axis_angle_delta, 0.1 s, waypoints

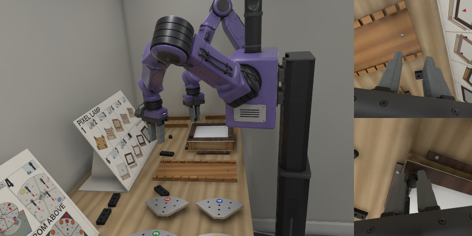R 330 -114 94, 0 0 -100, -77 -64 0, 17. L 380 220 129, 0 0 -100, 94 -34 0, 34. Base. Camera -39 1061 531, 35 -88 -33, -94 -34 -8

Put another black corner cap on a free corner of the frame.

right position: 0.0 0.0 -0.2; rotation: 0.30 0.40 0.87 0.2; gripper: 0.0
left position: 0.0 0.0 0.0; rotation: -0.12 0.78 0.62 0.6
base: 0.1 0.0 0.0
